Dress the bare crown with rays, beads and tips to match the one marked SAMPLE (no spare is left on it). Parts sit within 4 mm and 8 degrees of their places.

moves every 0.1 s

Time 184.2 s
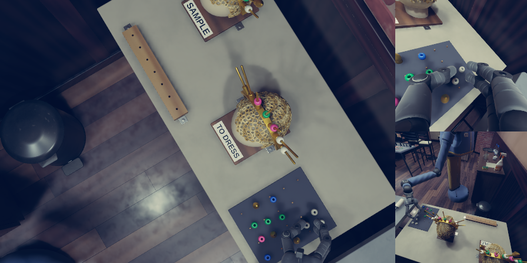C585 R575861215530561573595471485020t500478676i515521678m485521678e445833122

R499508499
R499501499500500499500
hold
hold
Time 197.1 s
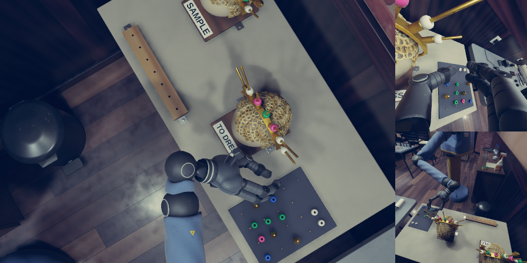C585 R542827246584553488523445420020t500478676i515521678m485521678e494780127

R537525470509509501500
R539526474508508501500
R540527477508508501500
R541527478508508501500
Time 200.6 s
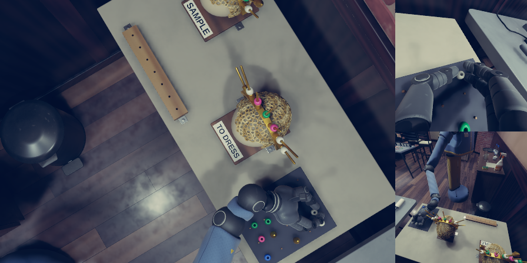C585 R581872226577562483502471404008t500484675i515512676m485517678e470812124

R496471500m500490497
R486461502498497498500t500508497m500489496e513485488
R474460505496494496500t500508497i500498500m500488496e520478481
R463463508495491494500i500499500e525471480
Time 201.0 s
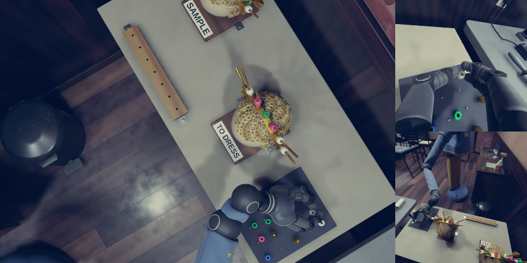C585 R575859227579559485506469405006t500485676i515509675m485518678e476805117

R457470510494490493500e526466485
R454473513493489493500t500507498m500490497e530458493
R454475515493489493500t500506498i500501500
R454475519492489494500
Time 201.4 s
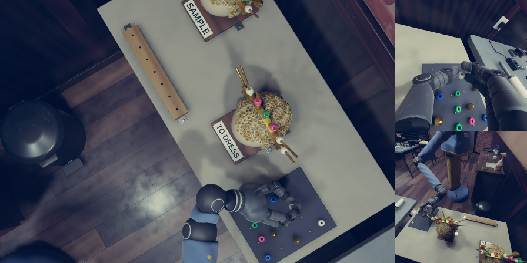C585 R557848232587549494517459410006t500485676i515508675m485518678e491785113

R457474523491490495500t500505498i500502501m500491497
R459473528490490495500t500504498i500502501m500492497
R462474531490490495500i500502501m500492498
R466476532490490496500
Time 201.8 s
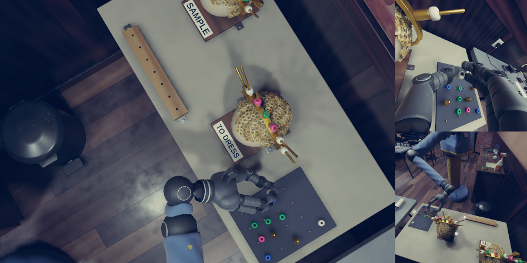C585 R540838243591541501525445420007t500484676i515510676m485518678e501765125

R468478532491491496500m500491497e501491523
R470479532491492497500e499497523
R472480531492492497500e498499522
R473481531492493497500
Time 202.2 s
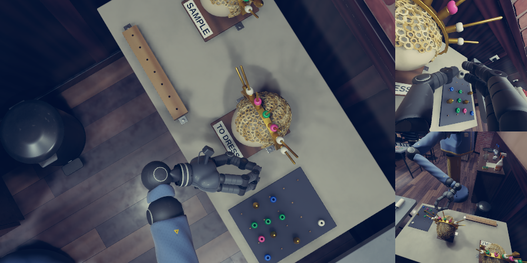C585 R529829256593536507531434432008t500483676i515510676m485517678e502758136

R475484530492494497500t500506498
R476486531492495498500
R478488531492497498500i500499500
R478490535492499498500
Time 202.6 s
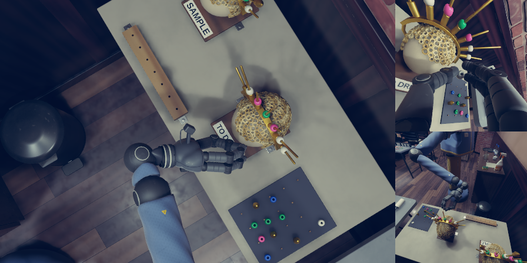C585 R519824269594533509532425442008t500483676i515510676m485517678e499761147

R480490538491500497500
R479492543490501497500
R480493546490503497500t500505498i500501500
R479494549490504497500m500492497
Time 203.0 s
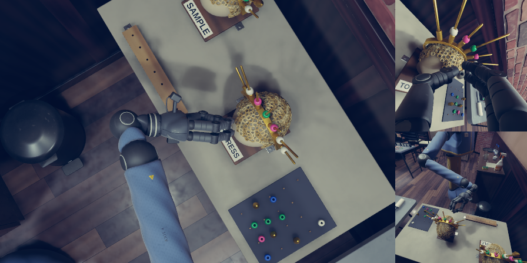C585 R511821287595530502527416453007t500483676i515510676m485517678e491769166

R479494549490505497500
R479495550490505497500
R479495550490504496500
R481494546490504497500
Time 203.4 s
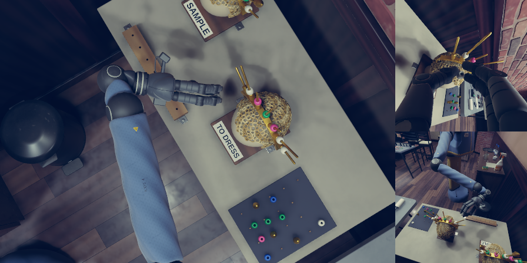C585 R503820308597524491520409464008t500483676i515511676m485517678e475773192

R483494540491503497500t500506498m500491497
R487495529494502498500i500499500
R490496520496501499500
R495498509
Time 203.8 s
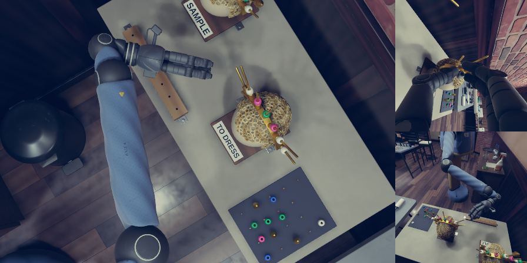C585 R498818321597520484515405473008t500483676i515510676m485517678e462772209

R498498502
hold
Rt500505498i500501500m500493498
R499498499500500499500
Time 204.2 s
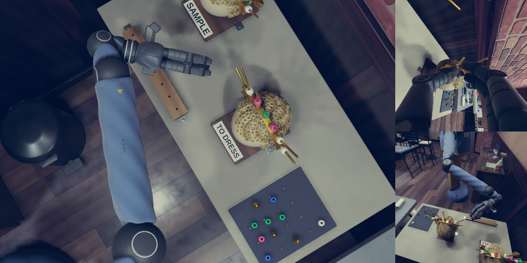C585 R498818323597520485516405474007t500483676i515510676m485517678e462772210

hold
Rm500492497
hold
hold
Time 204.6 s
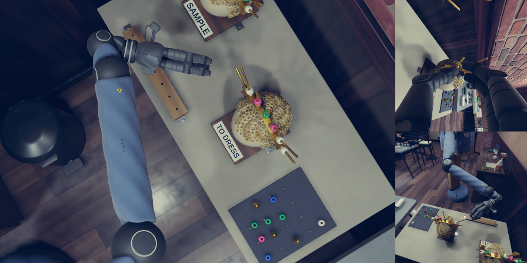C585 R497818323597519484515405474008t500483676i515511676m485517678e461772210

hold
hold
R499499499
hold
R499498498
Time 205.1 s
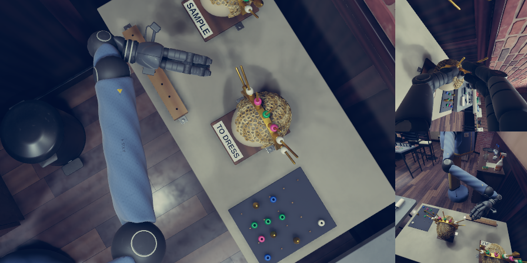C585 R498818323597519484515405474008t500483676i515511676m485517678e461772210

hold
hold
R510496503
R522493507
